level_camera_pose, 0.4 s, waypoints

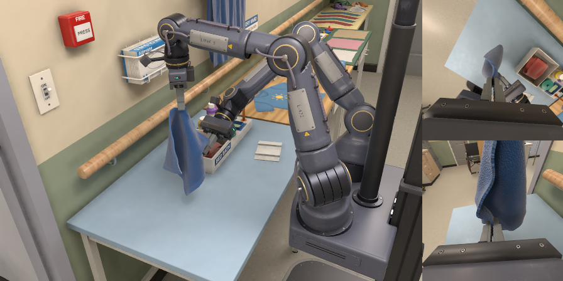R -52 633 1027, -51 48 -71, -81 0 59, 3. L -108 453 993, 0 100 0, -5 0 100, 4. Base. Camera 830, -2 50 86, 100 4 0
R487658507449548429419500559003 L473613498500600500495500600004 B500500500

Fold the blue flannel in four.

R488654511454559434418501557000 L471613496500600500468500595000
